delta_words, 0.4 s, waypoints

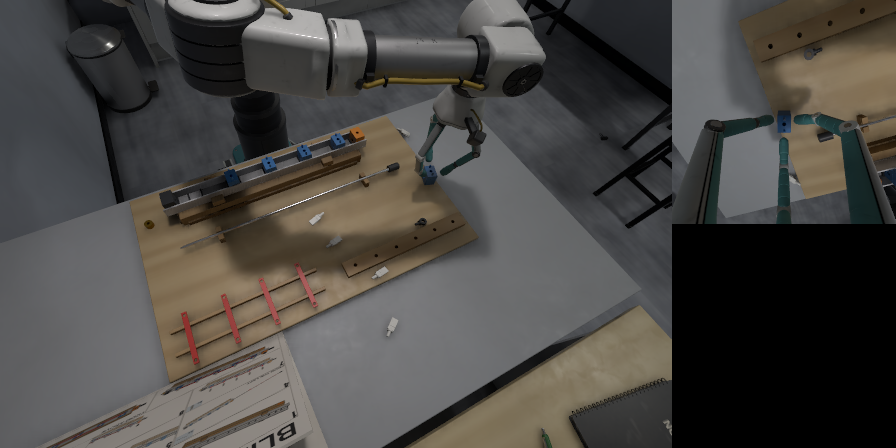R 223 553 453, 0 100 0, -92 0 39, 35, tips 0 -24 200, 21 12 199, -21 12 199. Base. Camera 607, 3 87 49, 100 -3 0

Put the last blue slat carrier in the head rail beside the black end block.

R down 11 near 1 tipaway 0 close 1t500500500i500500500m501500500 B500500500
